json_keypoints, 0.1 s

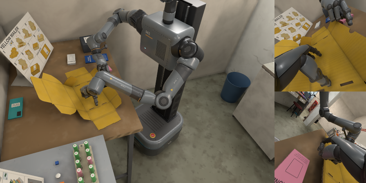R 367 -213 829, 22 21 -95, 14 96 24, 0, tips 35 78 95, 30 110 121, 6 40 65, -13 37 60. L 542 -91 817, 0 -2 -100, -2 100 -2, 59, tips 19 6 123, 28 -95 126, 6 -44 68, -13 -42 60. Base. Camera 908 673 1743, -48 -49 -72, -75 66 5
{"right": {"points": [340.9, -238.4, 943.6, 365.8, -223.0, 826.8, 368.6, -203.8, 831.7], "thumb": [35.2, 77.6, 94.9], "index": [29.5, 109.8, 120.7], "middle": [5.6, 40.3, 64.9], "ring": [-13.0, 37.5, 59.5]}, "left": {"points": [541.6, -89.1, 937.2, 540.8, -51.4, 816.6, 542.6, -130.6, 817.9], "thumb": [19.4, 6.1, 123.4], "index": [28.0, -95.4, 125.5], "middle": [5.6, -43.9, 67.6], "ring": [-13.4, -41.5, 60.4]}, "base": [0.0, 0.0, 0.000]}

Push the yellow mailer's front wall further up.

{"right": {"points": [370.8, -242.7, 953.5, 395.7, -227.1, 836.7, 398.4, -207.9, 841.6], "thumb": [35.1, 77.7, 94.9], "index": [29.3, 108.9, 120.7], "middle": [5.6, 40.3, 64.8], "ring": [-12.8, 37.2, 60.0]}, "left": {"points": [543.6, -87.6, 926.7, 543.1, -57.7, 806.1, 544.6, -121.8, 807.3], "thumb": [17.4, 1.3, 124.3], "index": [28.0, -94.4, 125.5], "middle": [5.6, -43.9, 69.1], "ring": [-13.3, -41.5, 61.4]}, "base": [-0.1, 0.0, 0.000]}
